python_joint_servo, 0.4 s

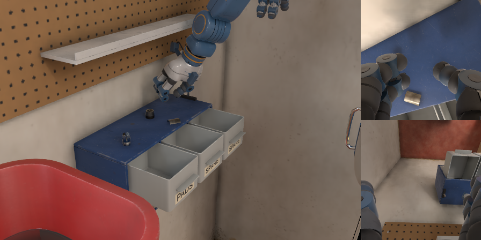R joints 12 31 21 105 -39 55 -58, 470 -170 1193, 0 0 -100, 0 100 0, 115, tips 0 -72 116, 15 70 117, -15 70 117. L joints -23 77 -29 77 -15 3 99, 656 71 984, 52 1 -85, -32 -92 -21, 29, tips 0 27 116, 15 -25 118, -15 -25 118. Torso joints 389. Camera 110 886 1357, 48 -76 -43, -84 -54 1
right.servo_j([0.203, 0.548, 0.370, 1.827, -0.673, 0.962, -1.010])
right.gripper.move(0.115)
right.move_thumb(0.000, -0.072, 0.116)
right.move_index(0.015, 0.070, 0.117)
right.move_middle(-0.015, 0.070, 0.117)
left.servo_j([-0.402, 1.338, -0.499, 1.349, -0.262, 0.057, 1.729])
left.gripper.move(0.029)
left.move_thumb(0.000, 0.027, 0.116)
left.move_index(0.015, -0.025, 0.118)
left.move_middle(-0.015, -0.025, 0.118)
torso.move(0.389)

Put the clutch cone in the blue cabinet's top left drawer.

left.servo_j([-0.332, 1.309, -0.493, 1.378, -0.285, -0.012, 1.682])
left.move_index(0.015, -0.026, 0.117)
left.move_middle(-0.015, -0.026, 0.117)
